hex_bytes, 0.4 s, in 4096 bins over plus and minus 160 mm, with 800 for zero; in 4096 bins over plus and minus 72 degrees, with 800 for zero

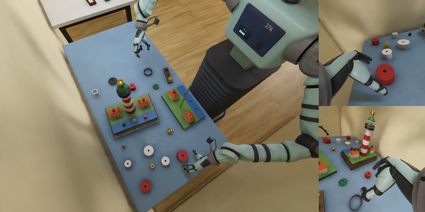R -56 616 578, 33 90 -29, -66 0 -75, 41, tips 12 3 98, 12 76 99, 5 36 62. L 186 761 34, -40 87 30, 61 0 79, 81, tips 12 10 103, 18 -88 105, 3 -86 105. Base. Camera 819, 4 92 39, 100 -5 0

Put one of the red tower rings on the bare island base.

8008008008008008007E880080080080080080080080080081E7FF88D8008008000B18007CA80B7F783F8107FD827801800800800
